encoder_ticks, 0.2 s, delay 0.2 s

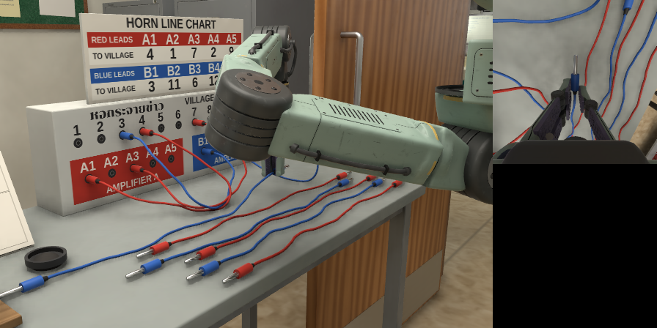R joints -60 102 70 119 -112 -98 19, 617 -23 67, 0 -5 -100, -99 -13 0, 12. Torso joints 547. Base. Camera 31 766 324, 62 -74 -25, -77 -64 -1
1362,3204,2843,3407,779,928,2263,12,547,0,0,2048

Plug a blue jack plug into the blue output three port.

1357,3273,2777,3337,696,879,2293,0,547,0,0,2048
